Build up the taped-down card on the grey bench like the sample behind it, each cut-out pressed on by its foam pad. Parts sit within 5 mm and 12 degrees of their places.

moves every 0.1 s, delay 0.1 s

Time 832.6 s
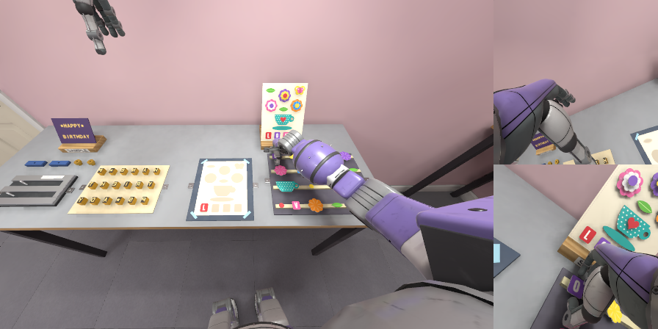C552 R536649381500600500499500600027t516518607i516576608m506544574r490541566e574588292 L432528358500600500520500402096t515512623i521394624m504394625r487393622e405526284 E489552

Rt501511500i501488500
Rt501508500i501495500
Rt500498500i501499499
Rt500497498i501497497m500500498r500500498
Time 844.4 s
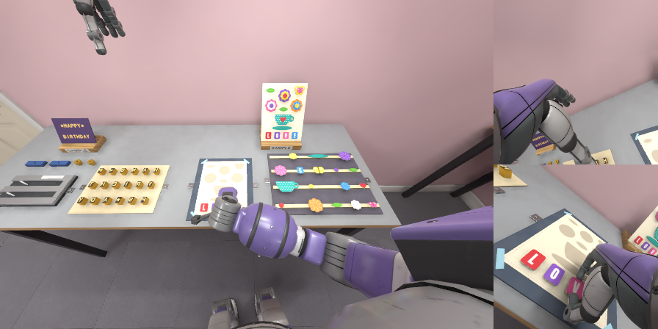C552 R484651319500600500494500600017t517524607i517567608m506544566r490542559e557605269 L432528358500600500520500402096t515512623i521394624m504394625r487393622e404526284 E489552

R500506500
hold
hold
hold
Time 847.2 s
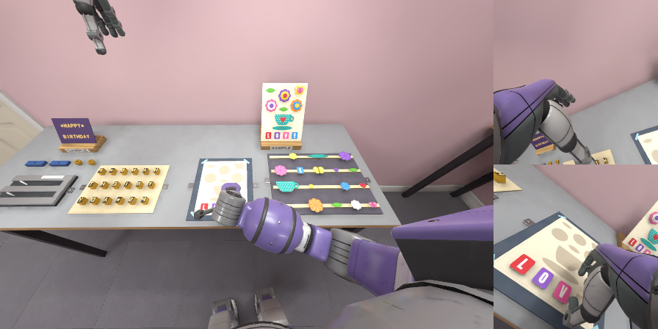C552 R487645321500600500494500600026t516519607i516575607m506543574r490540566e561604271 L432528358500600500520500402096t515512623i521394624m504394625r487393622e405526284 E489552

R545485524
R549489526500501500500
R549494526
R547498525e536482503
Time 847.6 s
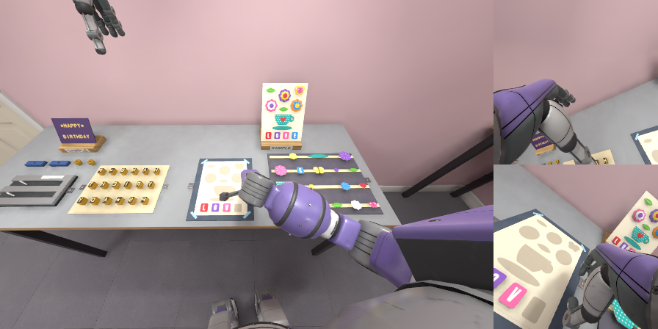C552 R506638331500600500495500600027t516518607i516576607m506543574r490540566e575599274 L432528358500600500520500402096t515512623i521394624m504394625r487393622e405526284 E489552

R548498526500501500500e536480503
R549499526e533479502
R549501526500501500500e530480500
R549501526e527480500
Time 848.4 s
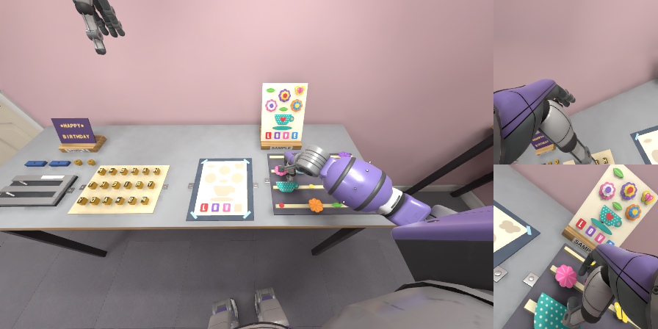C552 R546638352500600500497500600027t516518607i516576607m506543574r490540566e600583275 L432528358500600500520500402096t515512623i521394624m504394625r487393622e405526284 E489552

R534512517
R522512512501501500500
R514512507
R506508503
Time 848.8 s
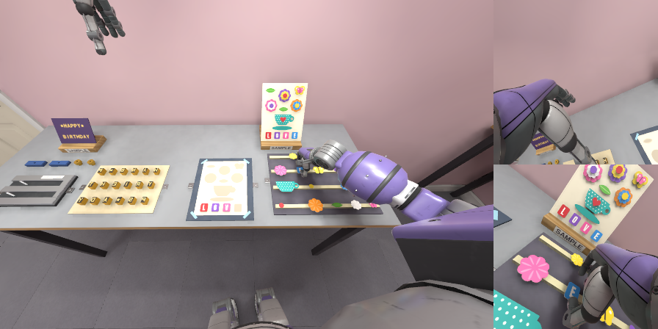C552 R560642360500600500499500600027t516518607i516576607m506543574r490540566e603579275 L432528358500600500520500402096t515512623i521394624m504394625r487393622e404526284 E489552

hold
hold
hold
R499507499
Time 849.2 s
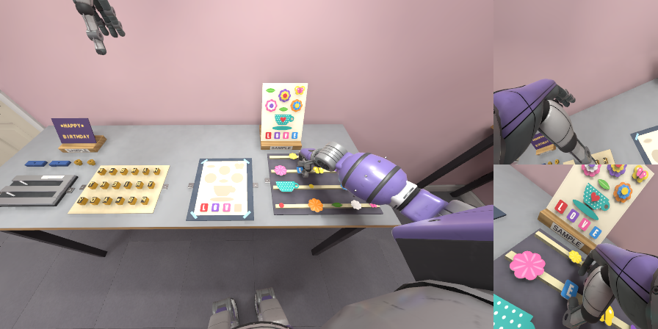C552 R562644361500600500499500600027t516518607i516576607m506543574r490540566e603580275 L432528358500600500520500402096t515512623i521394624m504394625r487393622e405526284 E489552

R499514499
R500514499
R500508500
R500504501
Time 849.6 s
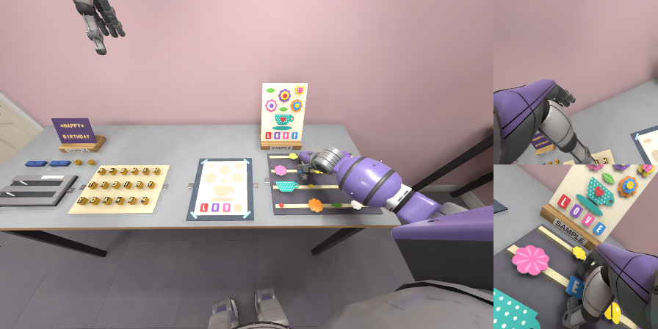C552 R562649361500600500499500600027t516518607i516576607m506543574r490540566e602582275 L432528358500600500520500402096t515512623i521394624m504394625r487393622e405526284 E489552

hold
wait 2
Rt501506499i501495500
Rt501511500i501489501
Rt501511500i501488501
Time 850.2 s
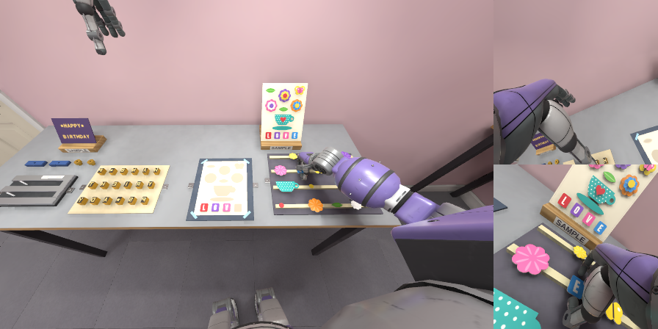C552 R562649361500600500499500600025t516519607i516575607m506543574r490540566e601582275 L432528358500600500520500402096t515512623i521394624m504394625r487393622e405526284 E489552

Ri501493500
Rt499495500i500499499
Rt500497498i501497497m500500498r500500498
R500499500t500498498m500500497r500500497
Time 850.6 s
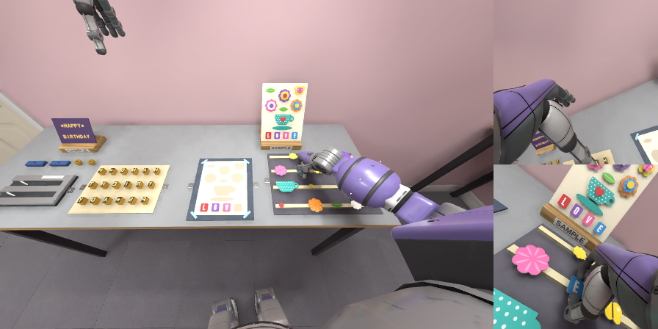C552 R562649361500600500499500600016t517525607i517567609m506543574r490540566e601582275 L432528358500600500520500402096t515512623i521394624m504394625r487393622e405526284 E489552

R500494499t500502499i500496499m500500497
R498489498i500497500m500500497r500500497
R494485496m500500497r500500497
R486482491m500500497
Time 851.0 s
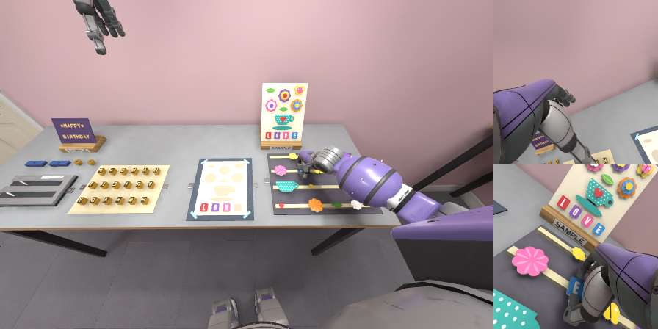C552 R561647361500600500499500600017t517523606i517566608m506544571r490540563e602581275 L432528358500600500520500402096t515512623i521394624m504394625r487393622e405526284 E489552

R477483486i501496499m500500497r500501498
R468485480r500501498
R458487474e491510499
R454491472e486514500
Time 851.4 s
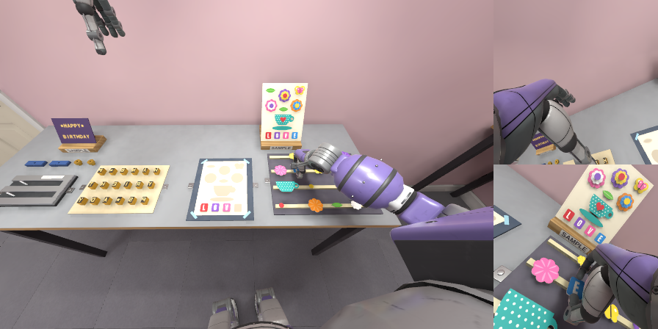C552 R553640355500600500499500600017t517523607i518566608m506544567r490541560e602582273 L432528358500600500520500402096t515512623i521394624m504394625r487393622e404526284 E489552

R452494471e480518500
R452497470e476520499
R453498471
R453501471
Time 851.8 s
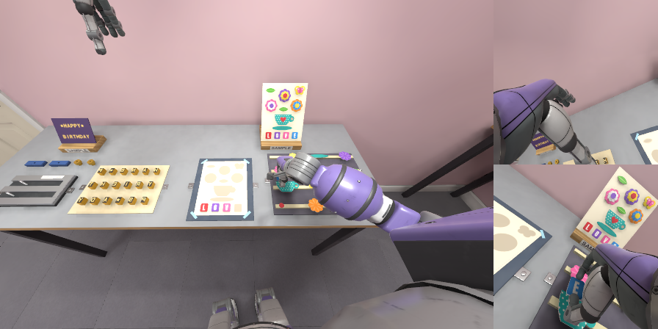C552 R533637343500600500499500600017t517523607i518566608m506544567r490541559e595589273 L432528358500600500520500402096t515512623i521394624m504394625r487393622e405526284 E489552

R453503471
R452505470
R453507471e464518496
R457511473e466515496
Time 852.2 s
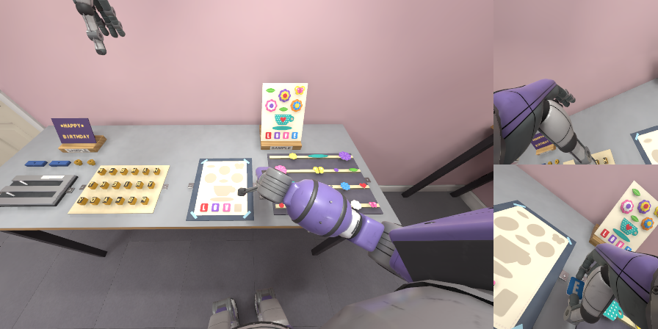C552 R513638330500600500499500600017t517523607i518566608m506544567r490541559e581598271 L432528358500600500520500402096t515512623i521394624m504394625r487393622e405526284 E489552

R464513478e471512494
R472516482e477509493
R482517489
R490514493
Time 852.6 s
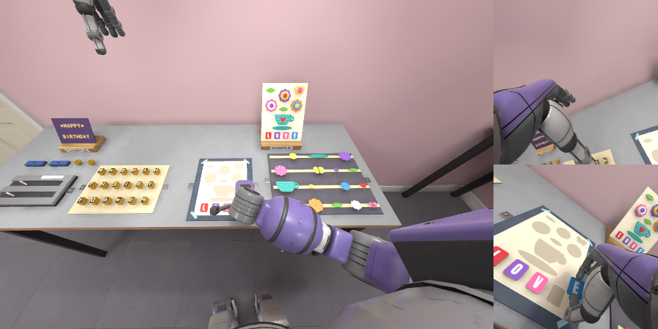C552 R498642321500600500499500600017t517523607i518566608m506544567r490541559e568603269 L432528358500600500520500402096t515512623i521394624m504394625r487393622e405526284 E489552

R497507497
hold
hold
hold
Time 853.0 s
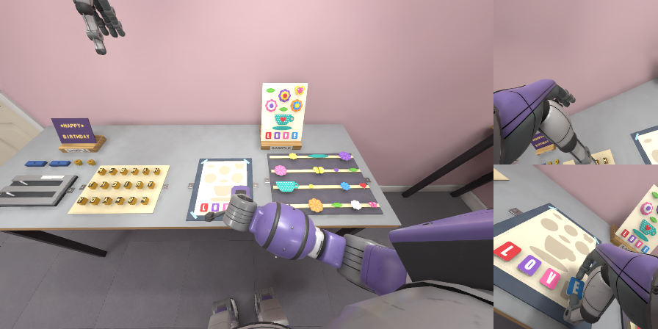C552 R495647319500600500499500600017t517523607i518566608m506544567r490541559e566604267 L432528358500600500520500402096t515512623i521394624m504394625r487393622e405526284 E489552

R500506501500503500500
R499513501500506499500
R499513500500505500500
R499508500500502500500
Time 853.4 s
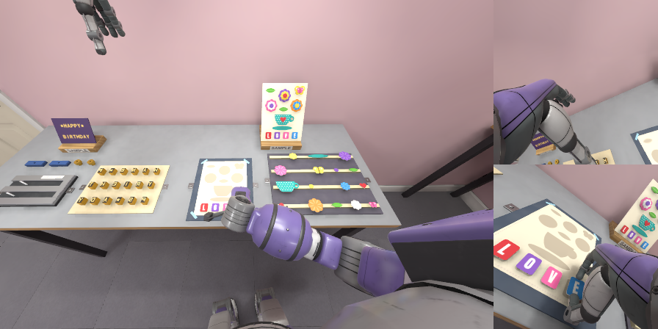C552 R495650319501600500504500600017t517523607i518566608m506544567r490541559e565605266 L432528358500600500520500402096t515512623i521394624m504394625r487393622e405526284 E489552

R500506500
R500506500
hold
hold
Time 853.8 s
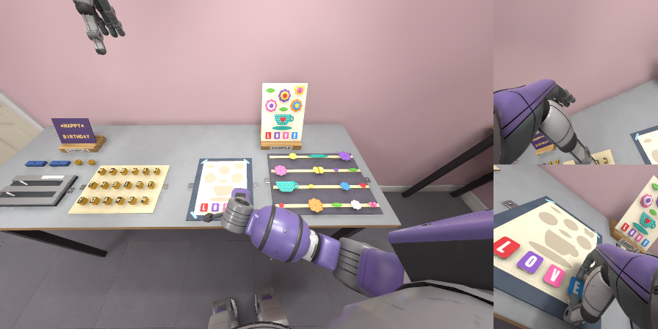C552 R494652319500600500505500600017t516523606i518566608m506544567r490541559e564605266 L432528358500600500520500402096t515512623i521394624m504394625r487393622e404526284 E489552

hold
hold
Ri500497499
Rt500501500i500499500
Rt500499500i500501500
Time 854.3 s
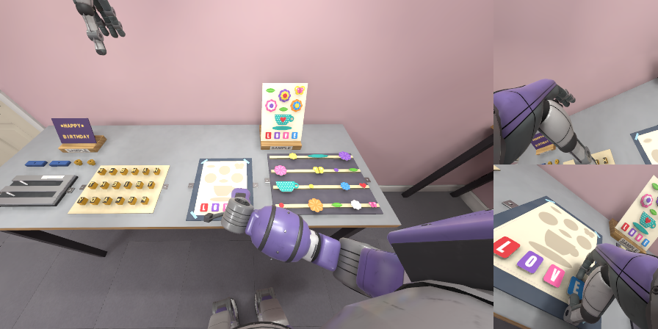C552 R494652319500600500505500600017t516523606i518566608m506544567r490541559e564605266 L432529358500600500520500402096t515512623i521394624m504394625r487393622e404526284 E489552

Rt500498500i500501500
Rt500497500i500502500
Rt500497500i500503500
Rt498496501i500505501
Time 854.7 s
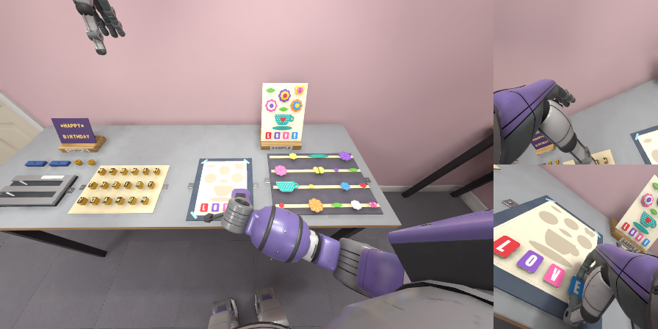C552 R495653319500600500505500600019t516521606i518567607m506544567r490541559e564605265 L432528358500600500520500402096t515512623i521394624m504394625r487393622e405526284 E489552

Ri499505501
R500500500t499497500i499505501
R500495500t500497500
R500489500
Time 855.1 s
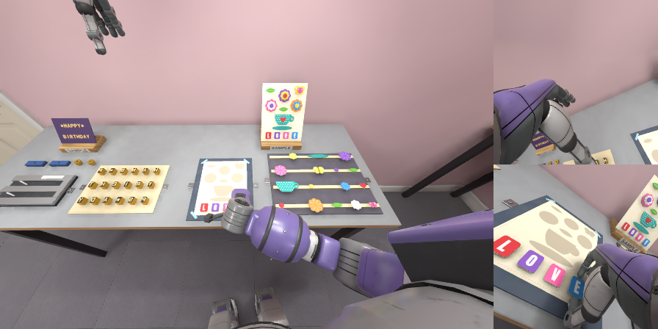C552 R495652319500600500505500600024t515518607i517571607m506544567r490541559e564605266 L432528358500600500520500402096t515512623i521394624m504394625r487393622e405526284 E489552

Rt501501500i500502500m500500502r500499502
R500496500t502503500i500501500m500500505r500499504
Rt501503500m500500506r500499505
Rr500500504
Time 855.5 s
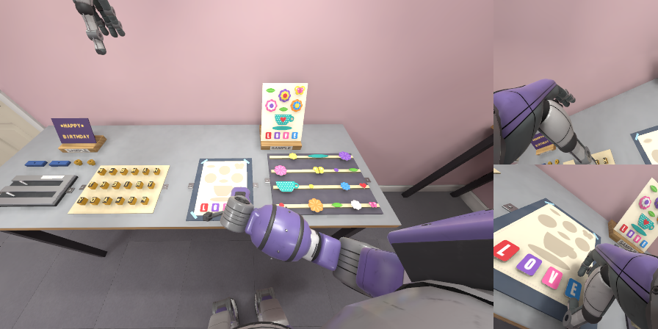C552 R495650319500600500505500600026t516518607i517574608m506543569r490541561e564605266 L432528358500600500520500402096t515512623i521394624m504394625r487393622e405526284 E489552

R501498501t500502500i500497500m500500503r500500503
R505491503t500504500i500495500r500500502
R510483507
R517479512
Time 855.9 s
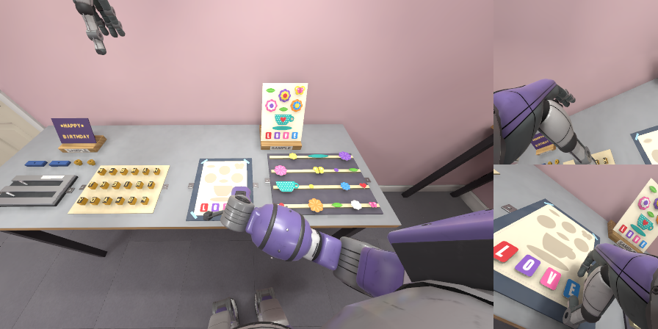C552 R495649319500600500505500600023t516520607i517573608m506543574r490540565e565605266 L432528358500600500520500402096t515512623i521394624m504394625r487393622e405526284 E489552

R525480518500499500500e522490512
R535483524t500501500e530486513
R542487528t500497500i500499500e534484511
R546490531500499500500t500501499i501496499m500500499r500500499
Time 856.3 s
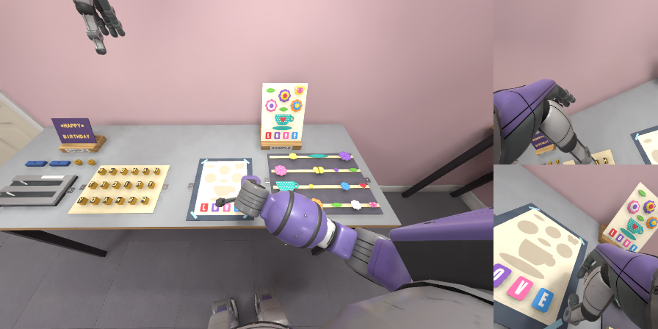C552 R505640327500600500504500600018t517523607i517570608m506543574r490540566e573601270 L432528358500600500520500402096t515512623i521394624m504394625r487393622e405526284 E489552

R544494530t500500499i500499500m499500500r501500500
R545497530t500504499i500497499m500500499r500500499
R545500529500499500500t500501500i499502500m500500501r500500501
R546500531i500502500
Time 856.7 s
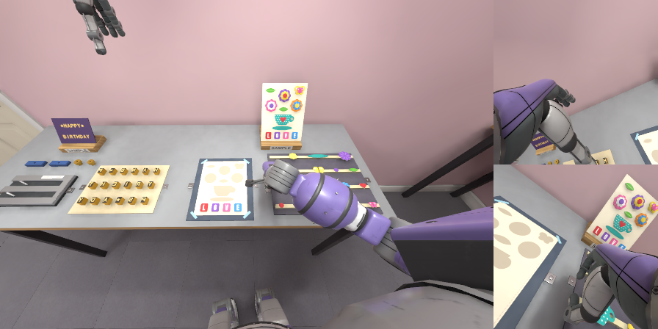C552 R524637339500600500503500600017t517524606i517567607m506543574r490540565e587594273 L432528358500600500520500402096t515512623i521394624m504394625r487393622e405526284 E489552

R544500530
R544500530e522479506
R546500531500499500500
R546499531
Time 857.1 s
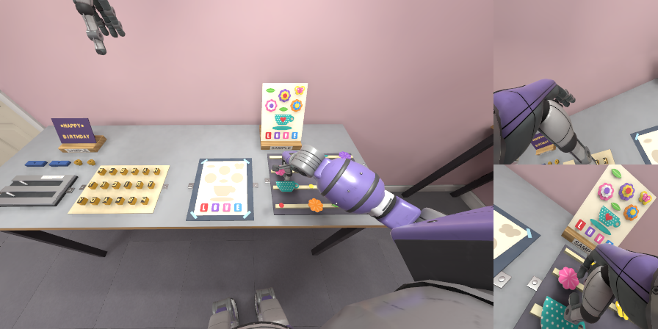C552 R543637352500600500502500600017t517524606i517569607m506543574r490540566e597586275 L432528358500600500520500402096t515512623i521394624m504394625r487393622e405526284 E489552

R545500530
R544501530
R545502530500499500500
R544504529
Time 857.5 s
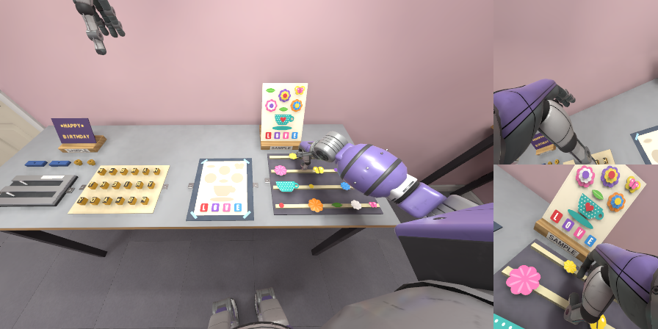C552 R562637365500600499501501600017t517524606i517569607m506543574r490540566e603579278 L432528358500600500520500402096t515512623i521394624m504394625r487393622e405526284 E489552

R544507529
R537509525501499499500
R531511521
R521512514
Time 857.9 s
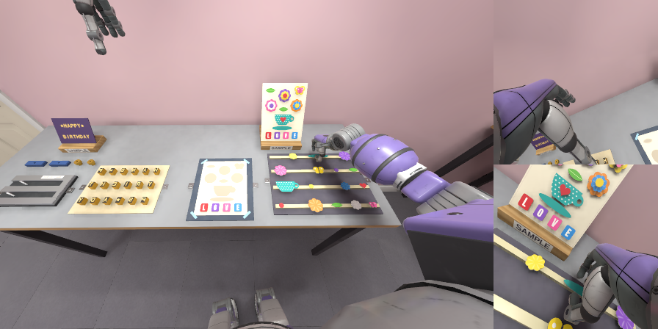C552 R578639376500600499500501600017t517524606i517569607m506543574r490540566e602575283 L432528358500600500520500402096t515512623i521394624m504394625r487393622e404526284 E489552

R513512509
R506508504
R502503501500500500500
hold
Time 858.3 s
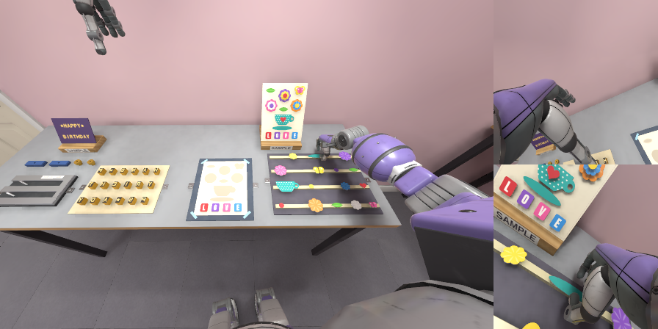C552 R587644382500600500499500600017t517524606i517569607m506543574r490540566e599576286 L432528358500600500520500402096t515512623i521394624m504394625r487393622e405526284 E489552

R500500500
hold
R500501500
R500507500
R500513500
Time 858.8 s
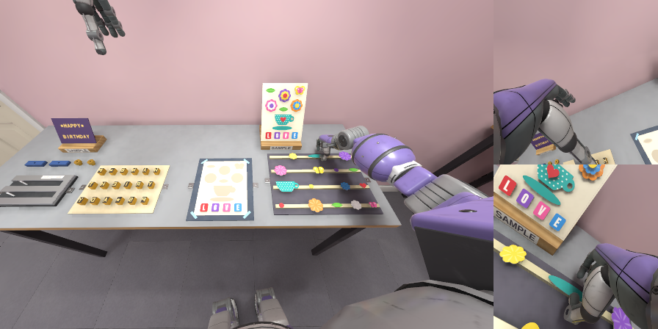C552 R587644382500600500499500600017t517524606i517569607m506543574r490540566e598576286 L432528358500600500520500402096t515512623i521394624m504394625r487393622e405526284 E489552

R500513500
R501508501
R501504500
hold
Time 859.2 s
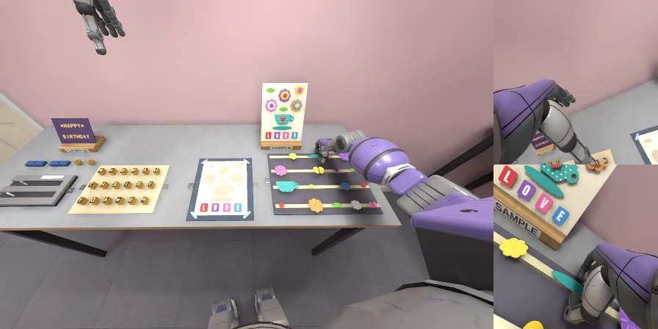C552 R587649382500600500499500600017t517524606i517569607m506543574r490540566e596577287 L432528358500600500520500402096t515512623i521394624m504394625r487393622e405526284 E489552

hold
hold
Rt501505500i500495500
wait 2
Ri500495500
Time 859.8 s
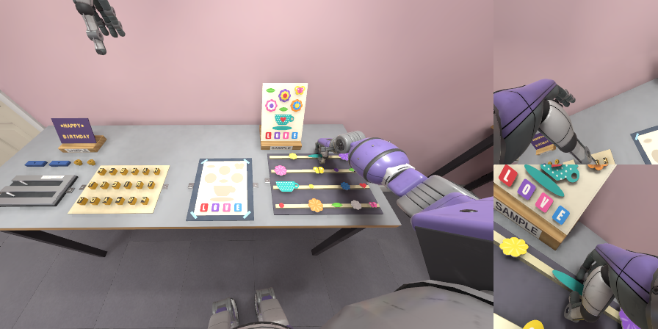C552 R587649382500600500499500600012t517528606i517566608m506543574r490540566e596578287 L432528358500600500520500402096t515512623i521394624m504394625r487393622e405526284 E489552

Rt500501500
Rt500502500i501495500
Rt500503500i500498500
Rt500504500i500501500
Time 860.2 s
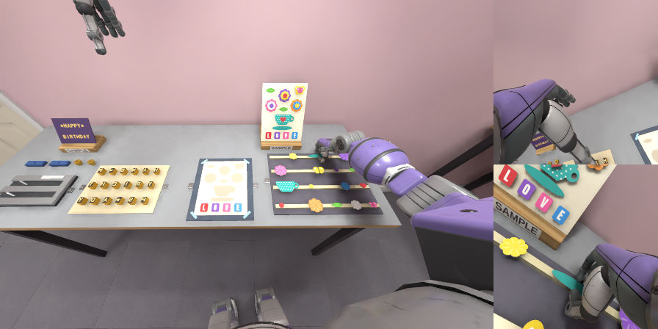C552 R587649382500600500499500600008t517530606i518562608m506543574r490540566e596578287 L432528358500600500520500402096t515512623i521394624m504394625r487393622e405526284 E489552

Rt500500499i500498499
Rt501502498i501496498m500500498r500500498
R500498501m500500497r500500497
R499495500t500502499m500500497
R497489499m500500497r500500497
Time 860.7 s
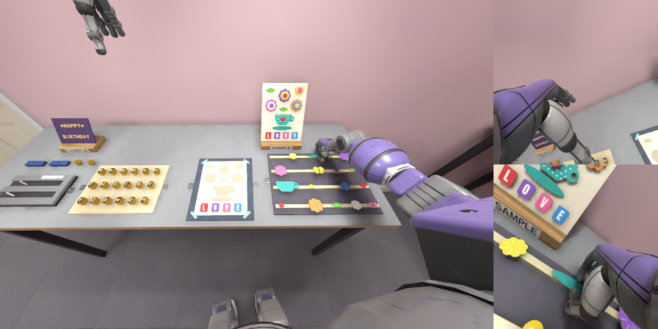C552 R587649382500600500499500600007t518531606i518562608m506543573r490540565e596577287 L432528358500600500520500402096t515512623i521394624m504394625r487393622e405526284 E489552

R493485496m500500497r500500497
R486482493m500500497
R478483489m500500497r500501498
R468485484
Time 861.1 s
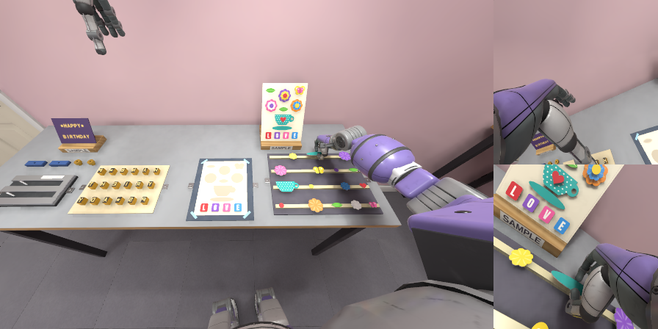C552 R583642380500600500499500600006t518531606i518562608m506543569r490540561e599576285 L432528358500600500520500402096t515512623i521394624m504394625r487393622e405526284 E489552

R459488480499500500500e505502492
R453491477e500505494
R453494477e495509495
R451496477e491512496
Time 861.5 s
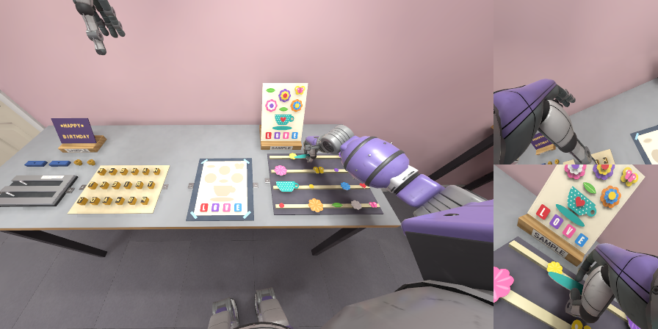C552 R566637371501600500499500600006t518531606i518562608m506543567r490541560e601577281 L432528358500600500520500402096t515512623i521394624m504394625r487393622e405526284 E489552

R451500475
R451500476499500500500
R452500476
R452501477
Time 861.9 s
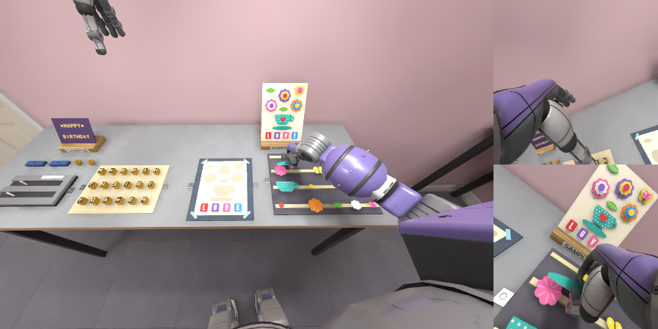C552 R548637362501600499499501600006t518531606i518562608m506543567r490541560e596583280 L432528358500600500520500402096t515512623i521394624m504394625r487393622e405526284 E489552

R453501477499500500500
R452500477
R452500477e473514503
R452500476499500500500
